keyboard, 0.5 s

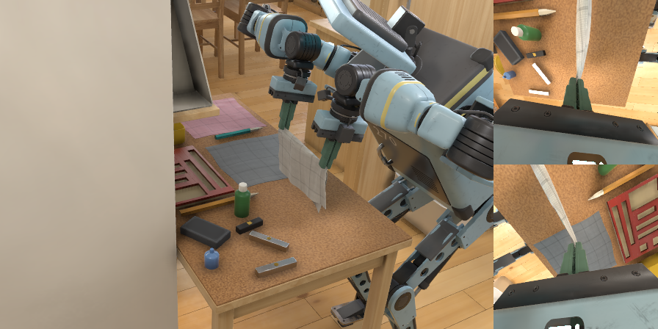R 127 637 1327, -16 98 -14, -95 -19 -24, 2. L 212 637 1131, -21 98 -2, 95 21 24, 2. Base. Camera 796, 2 50 87, 100 -4 0

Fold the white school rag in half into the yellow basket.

R> x2 L> x2 B 8 -78 -3.6
